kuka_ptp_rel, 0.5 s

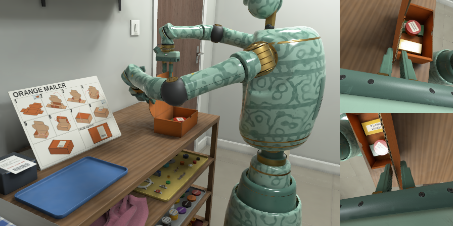R joints 110 10 -97 70 139 -109 3, 545 -30 256, -2 0 -100, 100 3 -2, 18. L joints 71 48 -66 87 134 -78 -39, 537 156 169, 1 -74 -67, -100 -3 2, 15. Torso joints 303. Base. Camera -104 1320 535, 40 -86 -30, -90 -43 3

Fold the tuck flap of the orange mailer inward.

R: PTP_REL {A1 -0.06, A2 0.07, A3 0.00, A4 -0.02, A5 -0.03, A6 -0.06, A7 -0.09}
R: GRIP(8.1)
L: PTP_REL {A1 0.01, A2 0.05, A3 0.02, A4 -0.07, A5 0.17, A6 -0.16, A7 -0.01}
L: GRIP(7.3)
